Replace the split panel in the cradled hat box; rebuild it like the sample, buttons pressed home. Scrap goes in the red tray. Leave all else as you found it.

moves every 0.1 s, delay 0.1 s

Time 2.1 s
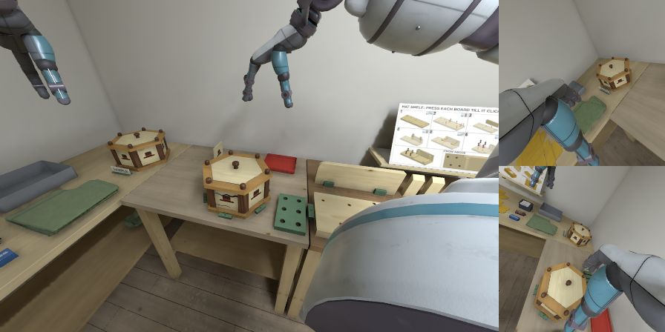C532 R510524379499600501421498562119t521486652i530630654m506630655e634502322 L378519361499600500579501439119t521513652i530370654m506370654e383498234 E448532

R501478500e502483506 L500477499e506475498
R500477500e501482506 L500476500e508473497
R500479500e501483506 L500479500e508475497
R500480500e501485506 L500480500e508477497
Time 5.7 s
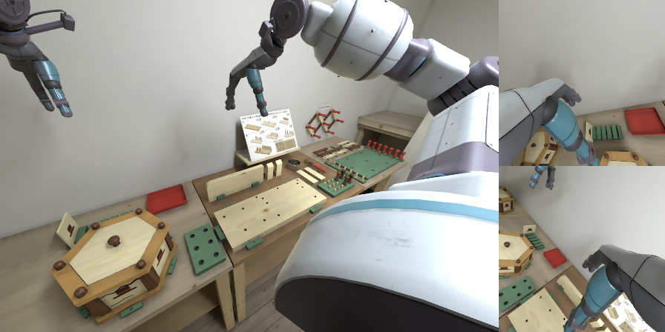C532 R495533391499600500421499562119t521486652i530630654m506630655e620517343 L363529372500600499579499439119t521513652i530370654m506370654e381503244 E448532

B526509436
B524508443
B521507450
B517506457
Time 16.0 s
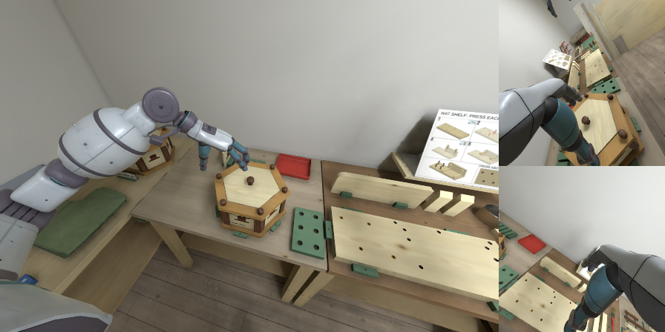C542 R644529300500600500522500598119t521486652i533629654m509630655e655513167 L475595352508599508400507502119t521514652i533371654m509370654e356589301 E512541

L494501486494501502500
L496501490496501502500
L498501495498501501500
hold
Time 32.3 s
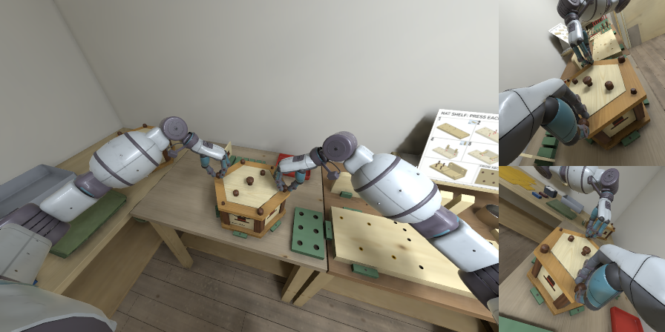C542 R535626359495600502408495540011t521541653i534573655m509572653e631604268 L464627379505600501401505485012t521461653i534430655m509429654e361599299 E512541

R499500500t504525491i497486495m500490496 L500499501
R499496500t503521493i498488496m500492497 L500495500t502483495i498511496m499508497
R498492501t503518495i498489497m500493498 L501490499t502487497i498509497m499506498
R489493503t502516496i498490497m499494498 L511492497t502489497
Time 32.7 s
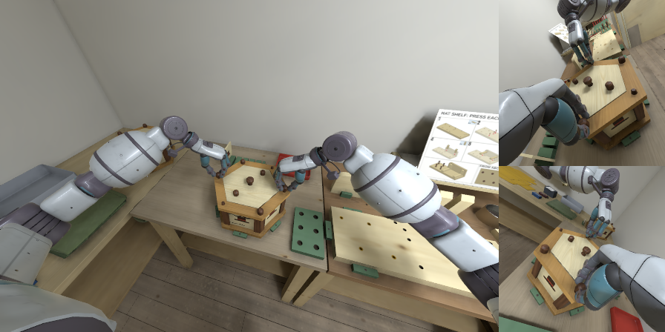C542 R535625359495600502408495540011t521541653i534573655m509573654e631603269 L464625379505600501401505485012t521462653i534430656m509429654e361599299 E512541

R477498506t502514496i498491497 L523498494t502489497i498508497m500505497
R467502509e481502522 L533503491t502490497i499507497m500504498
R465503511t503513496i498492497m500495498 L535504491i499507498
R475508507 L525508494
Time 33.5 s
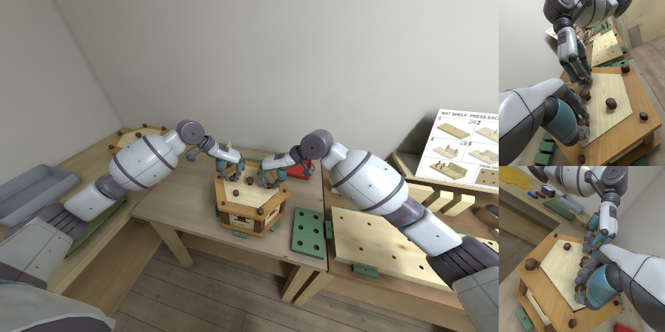C542 R519628364495600502408495540012t520540653i534573655m509573654e622606278 L480628375505600501401505485013t522463653i534430655m508430654e369604303 E512541

R500503500i499493498
Rt502509498i499495498m500497499 Lt501492498i499505498m500503499
R500502500t501503499i499498499m500499499 Lt500497500i500502500m500501500
Rt500499500i500501500m500501500 Lt500501500i500499500m500499500
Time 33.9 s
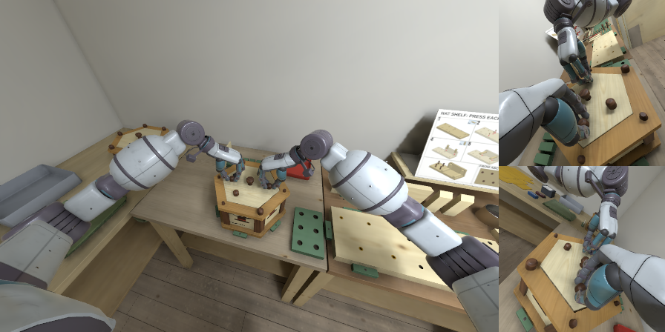C542 R519628364496600502408495540013t520540653i535573655m509573654e622606278 L480628375505600501401505485013t522463653i534430655m508429654e369604303 E512541

L499500501
Rt500499500i500501500m500501500 Lt500501500m500499500
R501501500t500498500m500501500 Lt500501500i500499500m500499500
Rt500496500i499503500m500503500 L500499500t500503500i500497500m500497500
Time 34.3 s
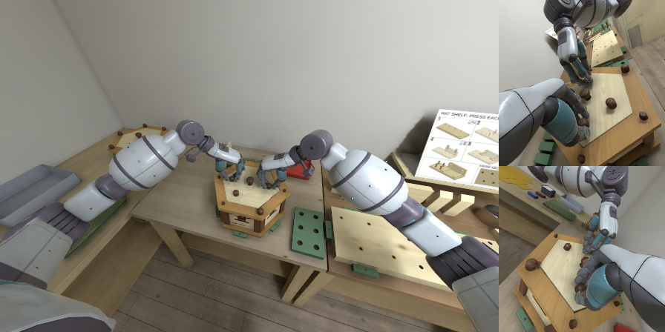C542 R519628364495600502408495540016t520539653i535575655m509575654e622606278 L480628375505600501401505485016t521464653i534428656m508428654e369604303 E512541

Rt501492500i499508499m500507500 Lt500508500i500492499m500490500
R501499500t501490500i499511499m500509500 L500498500t500508500i499488499m500489500
R501492500t501490500i500507499m500505500 L500491500t500504500i499491499
R500484499500499500500t501495500i500502500 L501483502t500499500m501497500
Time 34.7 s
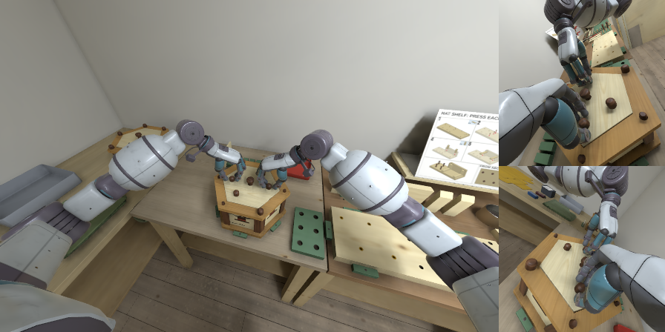C542 R520627364495600502408495540032t521531653i534584654m509583654e622605278 L480627374505600501401505485033t521472653i534418655m508418654e369604303 E512541

R496480490500495500500t500502500 L504481510500499500500t500497500
R492484478500489500500t500504500 L509485521500498500500t500497500i500501500
R487491462500481500500i500499500 L515491538500496500500t500497500
R483496451500474500500t500502500 L520497551500495500500
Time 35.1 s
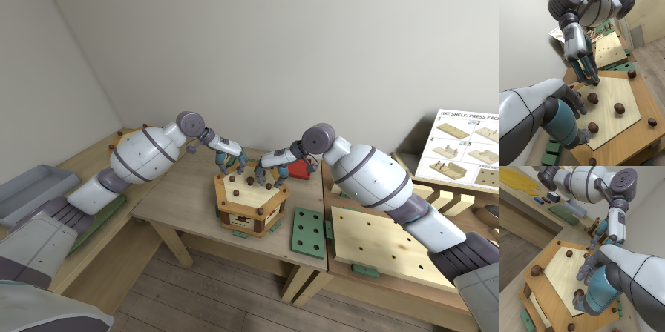C542 R517620358495600502405495529032t521531653i534584654m509583654e623603280 L482620381505600501402505483032t521469653i533417654m509416654e375602311 E512541

R482500449499474500500 L520501553500495500500
R484501455499477500500 L517501546500496500500
R488502469499484500500 L511502531501497500500
R493504482499491500500 L506505516
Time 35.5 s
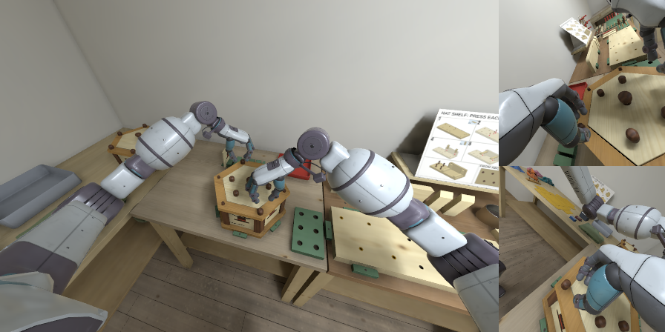C542 R510620337495600501400495495030t521532653i534583654m509583654e621605279 L490620401505600500403505477030t521467653i533417654m509416654e389601321 E512541

R497505492 L502506506
R499504497 L500504502
R500502500499499501500 L500502501
hold
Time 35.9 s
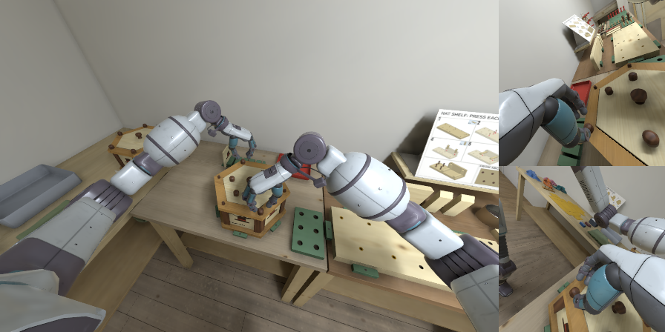C542 R509621335495600500401495490030t521532653i534583654m509583654e621606279 L491621404505600501403505476030t521467653i533417654m509416654e390602321 E512541

R500501501500500500500
hold
hold
hold
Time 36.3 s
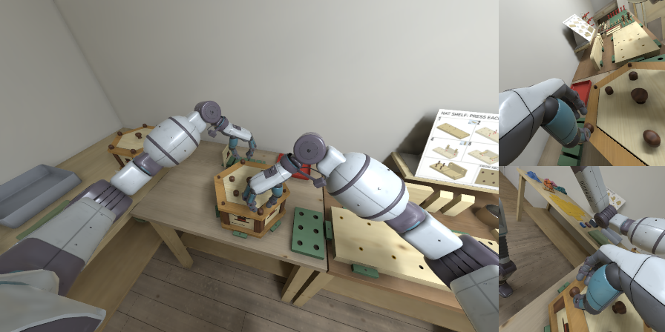C542 R509622335495600500401495490030t521532653i534583654m509583654e621606279 L491622404505600501403505476030t521467653i533417654m509416654e390602321 E512541

hold
R500507500t500502500i500497500m500497500 L499509500t500497500i500502500m500503500
R500514500499500500500t500504500i500496500m500495500 L498517501t500496500i500504500m500505500
R499518500i500496500 L498520501t500496500
R499514500t500503500i500495500m500495500 L499514501t500496500i500504500m500505500
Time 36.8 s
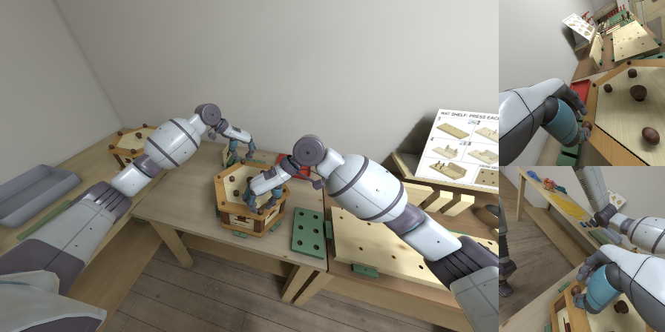C542 R509625335495600499401495490025t522535653i534580654m509580654e621608278 L490626404505600501403505476024t522464653i533420654m509420654e390604320 E512541

R500508499t500503500i500496500m500495500 L500508500t500496500i500504500m500505500
Rt500503500i500495500m500495500 Lt500496500i500504500m500505500
R500500500t500503500i500495500m500495500 Lt500496500i500504500m500505500
Rt500503500i500495500m501500500 Lt500496499i500501500m500502499
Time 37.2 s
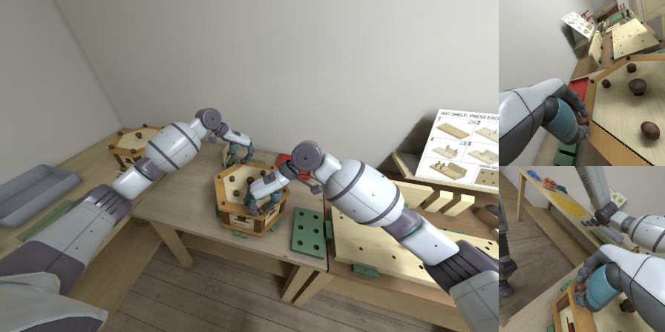C542 R509628335495600499401495490016t522538653i534575655m509574655e621609277 L490629404505600501403505476017t521462653i534424655m509425655e390605320 E512541

Rt501508498i499496499m500496498 Lt502486496i499505498m499506497
Rt502519494i498492497m499492496 Lt503476491i498510496m499510494
Rt502520493i498492496m499491495 L500502500500499500500t503473490i498512496m499512495
Rt501517495m500492497 Li498512496m499512495
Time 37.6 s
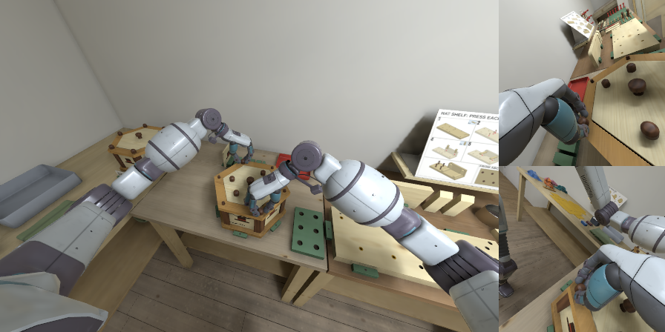C542 R509628335495600499401495490012t522540652i534574654m508573654e621609277 L490629404505600501403505475012t521458652i533425654m509427653e390605320 E512541

Rt501518495i498491497m500491497 L501501500500500500500
R500499501i498490497 Li498512496
R500497501 L501499500
R500495501t501519494m499490496 L501496500
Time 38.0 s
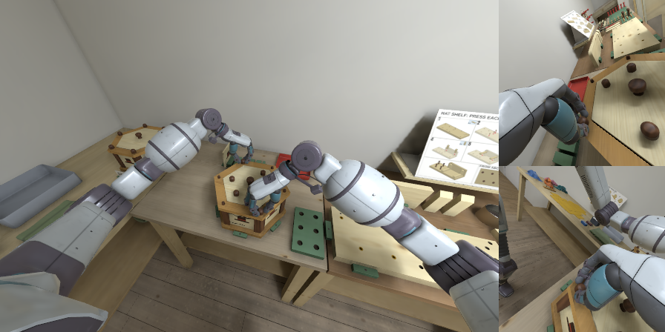C542 R509628335495600499401495490012t522541653i534574654m509573654e621609277 L490629404505600501403505475011t522458652i533425654m508427654e390605320 E512541

R500494501t502522493i498488496m499489495 L500494500t502478492i498511496m500510495
R500495500 L500495500t502481494i498510497m500509497e498495502
Rt502525491i498487495m499488494 Lt501484495i499509497m500507497
R500499500t502526490m499487493
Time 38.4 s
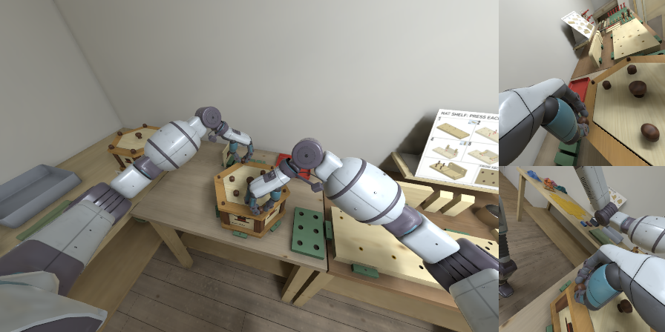C542 R509626335495600499401495490011t522541653i534573654m509573654e621608278 L490627404505600501403505475012t522458652i534425654m509427654e389603320 E512541

Rm499487494 L500500500
Ri497488496
hold
hold
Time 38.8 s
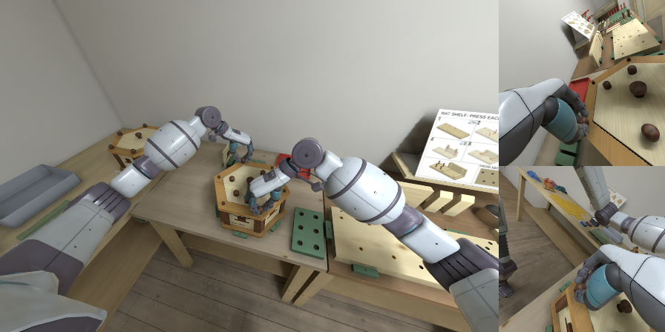C542 R509626335495600499401495490011t522542652i534573654m508573654e621608278 L490627404505600501403505475012t522458652i534425654m509427654e389603320 E512541

R500495500t501522493i498488496m500488495 L500495500t501485495i498508497
R500491502t501517494i498490496m500490495 L501491498t500488497i498507498m500506498
R497493511t500515495i498492497m500491496 L503492488t500490497i498506498m500505498
R494499521t500513496i498493498m500492497 L505499477t500491498i499505499m500504499
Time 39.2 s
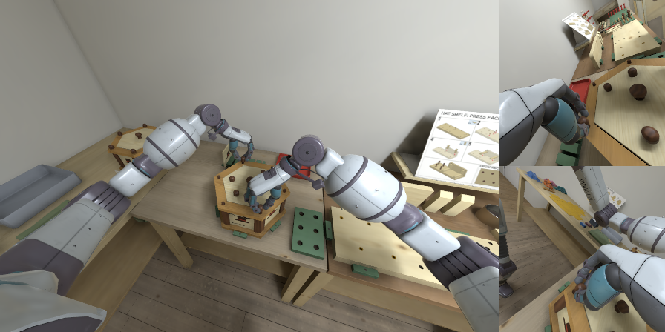C542 R508623337495600499401494490011t522541653i534573654m508573654e620607280 L491624402505600501403505475013t522459653i534425654m509427654e389603320 E512541

R491502531t500512496i498494498m501493497 L507503467t500492498m500503499
R491503534t500511497i498495498m501494497 L508503465
R493509524t500510497 L506509475m500504498
R497514511m500494498 L503514488t500490497
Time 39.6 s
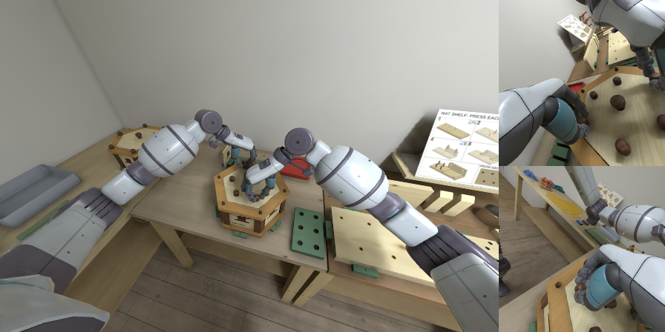C542 R505625349495600498401495490012t522540653i534573654m509573654e613606286 L494626389505600502403505475013t522459653i534425655m509427654e384606315 E512541

R500510504i499495499 L501510496t500492498
R501503501t500510498 L501503499t500494499i499504499m500503499
Ri499495499
L500503500t500493498
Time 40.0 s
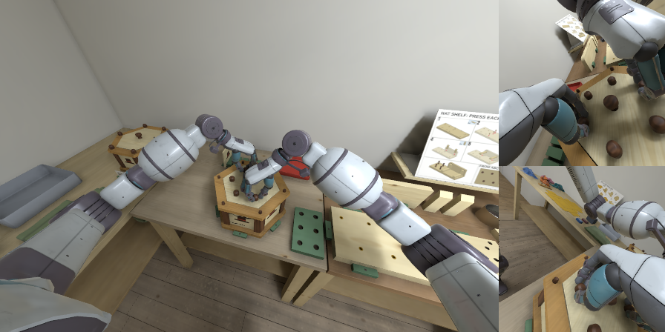C542 R505628350495600499401495490013t522540653i534573655m509573655e612607286 L494628389505600501403505475014t521460653i534425655m509426654e384607314 E512541

Rt500507498i499497499m500496498 Lt500494498i499503499m500503499
Rt500502499i500499499m500499499 Lt500498500i500501500m500501500
R500500500t500499500i500501500m500501500 L500502501t500501500i500499500m500499500
hold
Rt500499500i500501500m500501500 L500502500t500502500i500499500m500499500
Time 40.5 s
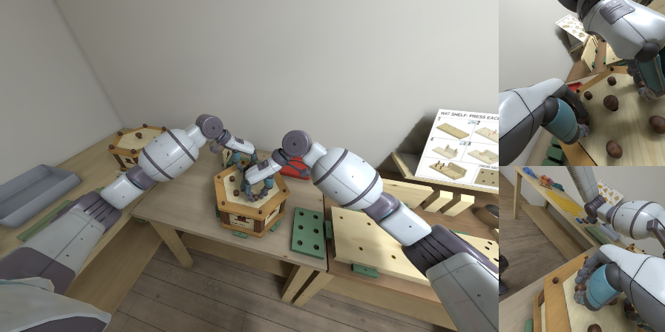C542 R505628350495600499401495490015t522539653i534574655m509575655e613607286 L494628389505600501403505475015t521460653i534424655m509425655e384607314 E512541

Rt500499500 Lt500502500i500499500m500499500
Rt500497500i500503500m500503500 L499501500t500504501i500497500m500497500
R500499501t500492500i499508500m500509500 Lt500509500i500493499m500491499
R500498501t500487500i499512500m500512500 L500499500t500514500i499489499m500487499
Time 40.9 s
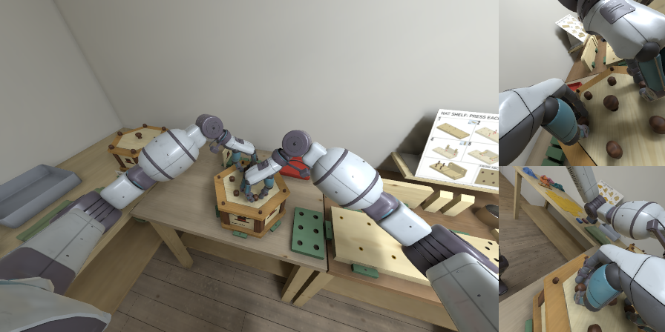C542 R505628349495600499401495490019t522537653i534577655m509577655e613607286 L494628388505600501403505475019t521461653i534421655m509423654e384607314 E512541

R500491500t500487500i500512500m500512500 L500492500t500516500i500491500m500490500
R501484499500501500500t500489500i500510500m500510500 L500484499500499500500t500510500
R506480497500506499500t500491500i500510500m500510500e510489499 L503479489500496500500t500501500i500499500
R512484494500512499500t500490500i500510500m500510500e518490491 L506480477500492500500t500497500
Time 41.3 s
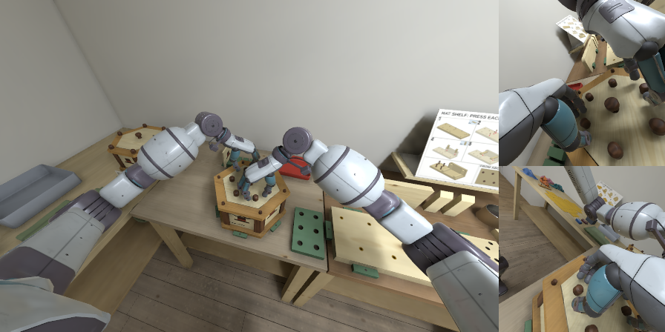C542 R505623349495600499401495491049t522522653i534591655m509592655e614604286 L494623388505600501404505474045t521477653i534411655m509412654e383605315 E512541

R522491489499521498500t500494500 L510484462500487500500t500496500
R529497484499528498500i500504500 L512489455500484500500
R533500483499531497500 L510496463500487500500
R533499484499532497500 L506500478500492500500
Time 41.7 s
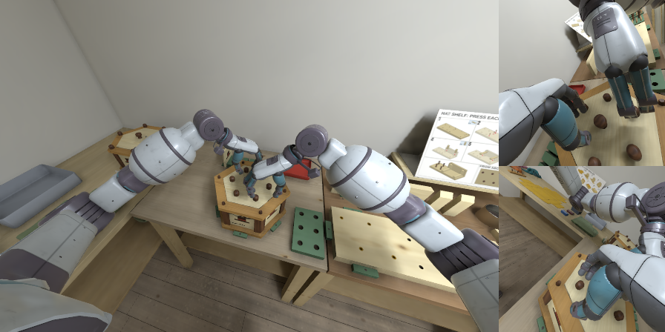C542 R515620345498600499403498524064t521515653i534600655m509600655e627603275 L498618372504600502410505456041t521473653i534412654m509411654e379606311 E512541

R532501486499532497500 L502505491
R530502487499530497500t500501500 L500506499
R524500489500524498500
R517499491500517499500 L500500500500500500500
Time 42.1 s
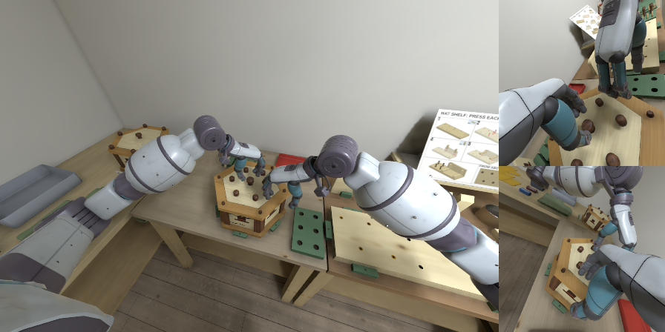C542 R529620338502600498423502564064t521515653i534600655m509600655e637601262 L499619369504600502412505452041t521473653i534412654m509411654e378607309 E512541

R509500495499509499500
R504501499
R500501501500500499500 L500501501
hold
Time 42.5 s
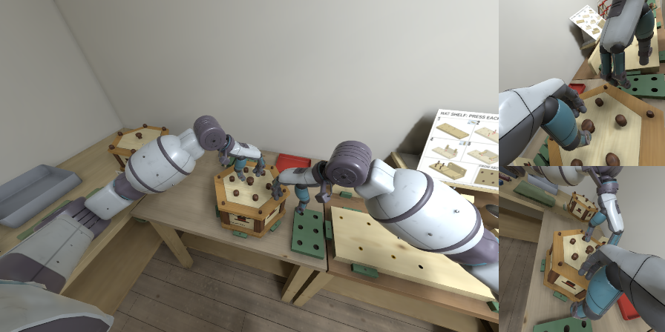C542 R532620337502600497432503573064t521516653i534600655m509600655e639601260 L499619369504600503412505452041t521473653i534412654m509411654e378607310 E512541

hold
L501506500m500501500
L501513500t500496500i500503500m500504500
L501517500
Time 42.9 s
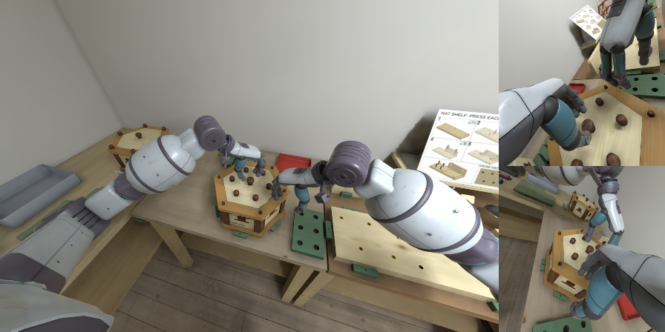C542 R532620337503600498431503573064t521516653i534600655m509600655e639601260 L499621369504600502412505452040t521472653i534412654m509412654e378608309 E512541

L500514501i500504500m500504500
L500508501t500497500i500503500m500504500
Lt500497500i500503500m500504500
Lt500497500i500503500m500504500
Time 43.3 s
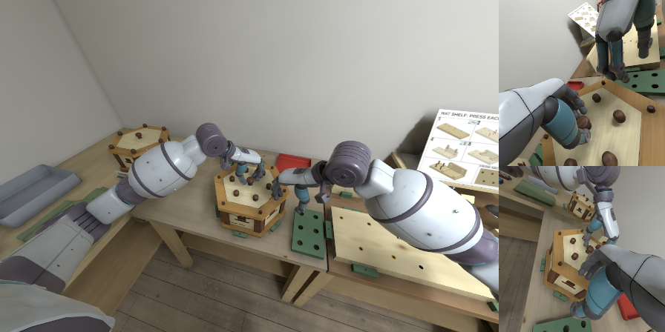C542 R532620337503600498431504573064t521516653i534600655m509600655e639601260 L499625369504600502412505452031t521468653i534416654m509417654e378610307 E512541

Lt500502500i500503500m500504500
Li500503500m500504500
R500500500 Lt500502500i500504500m500504500
Lm500505500
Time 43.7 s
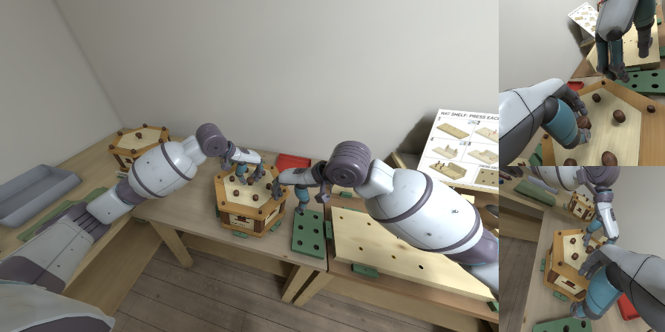C542 R532620337503600498431504573064t521516653i534600655m509600655e639601260 L499625369504600503412505452027t521469653i534421654m509423654e378610307 E512541

L500499500i500504500m500499500
L500492500t500497500i500499500m500501500
L498483500t501490498i499502499m500504498
L493476501t501485497i499505498m500507497
L485475502t501486496i499507498m500507497
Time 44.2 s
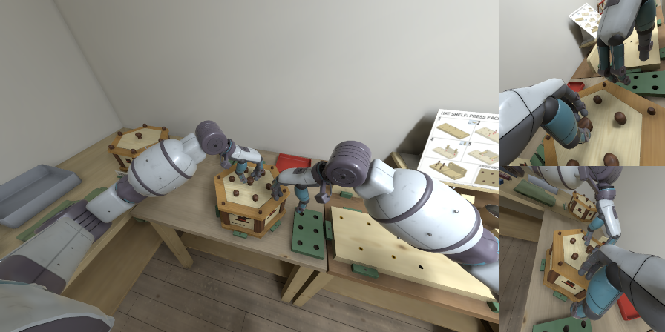C542 R532619337503600498431504573064t521516653i534600655m509600655e639601260 L499621369504600503412505452019t522464652i533423654m509426654e378607309 E512541

L467483504t499505501i501497501m500498501
L450493506t499506503i501498502m500500503
L440499507t499505503i501500502m500501502
L437501507t500498501
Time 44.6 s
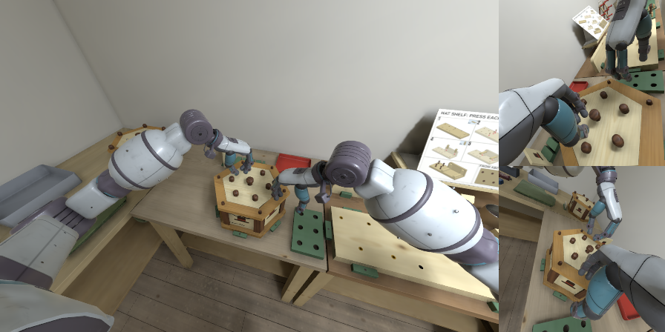C542 R532620337502600498431503573064t521516653i534600655m509600655e638601260 L483615371504600503412505452016t521462653i534424655m509428654e364600302 E512541

L437501508t500495500i500505500m500505500
L439500508t500495500i500506500m500505500
L439500508t500495500i500506500m500505500
L439500508t500496500i500506500
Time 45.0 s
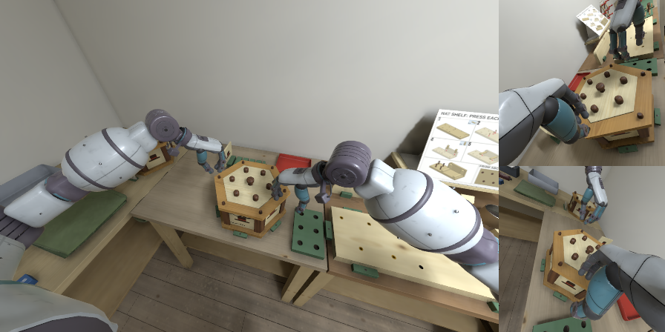C542 R532620337502600498431503573064t521516653i534600655m509600655e639601260 L457615375505600503412506452005t521457653i534430655m509434654e348589288 E512541

L438501508t500496500i500505499
L438501508t500496500
L438502508t500496500
L442506508t500496500e481468477
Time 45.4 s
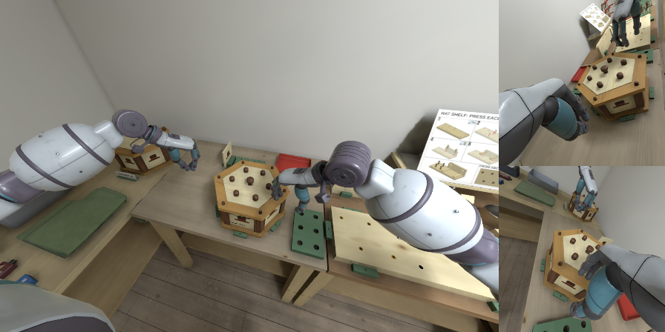C542 R532620337502600498431503573064t521516653i534600655m509600655e639601260 L430615378505600503412506452000t522452653i534436654m509436654e337576276 E512541

L454524506t500495499i499502500m500502499
L469543504t501487495i498506498m499506497
L485557502t502479492i497511496m499510495
L495560502t502486495i498507497m499507497
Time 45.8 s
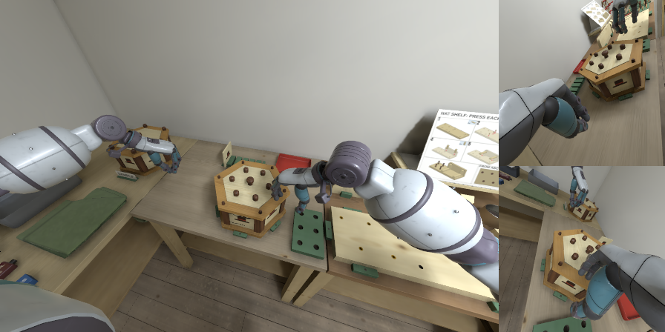C542 R532620336502600498431503573064t521516653i534600655m509600655e639601260 L413627381505600502412505452000t521448652i533437654m509437654e334573271 E512541

L500560501t501494498i499503499m500503499
L501556499t500501500i501500500m500499500
L501546499
L501535499
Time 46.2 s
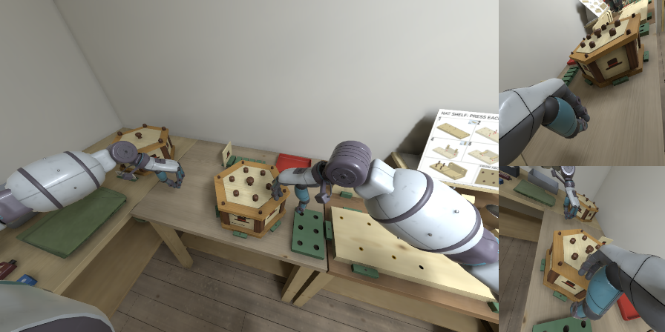C542 R532619336503600498431504573064t521516653i534600655m509600655e639601260 L413652380505600502412505452000t521449653i534437654m509437654e337585270 E512541

L500523500
L500516500
L500508500i499501500
hold
